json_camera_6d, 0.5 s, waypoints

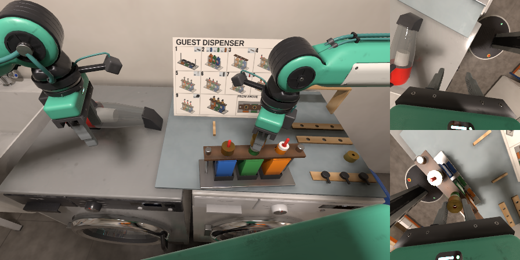R 166 25 469, -1 65 76, 46 -67 58, 35. L -233 1 418, 0 65 76, 22 74 -63, 54. Base. Camera 570, 0 -65 -76
{"right": {"position": [0.166, 0.025, 0.469], "rotation": [-0.888, -0.353, 0.296, 0.460, -0.669, 0.584], "gripper": 0.035}, "left": {"position": [-0.233, 0.001, 0.418], "rotation": [0.975, -0.167, 0.148, 0.223, 0.740, -0.634], "gripper": 0.054}, "base": [0.000, 0.000, 0.000]}

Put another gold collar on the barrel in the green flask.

{"right": {"position": [0.166, 0.027, 0.473], "rotation": [-0.887, -0.353, 0.297, 0.461, -0.668, 0.584], "gripper": 0.024}, "left": {"position": [-0.233, 0.001, 0.418], "rotation": [0.975, -0.167, 0.148, 0.223, 0.740, -0.634], "gripper": 0.054}, "base": [0.000, 0.000, 0.000]}
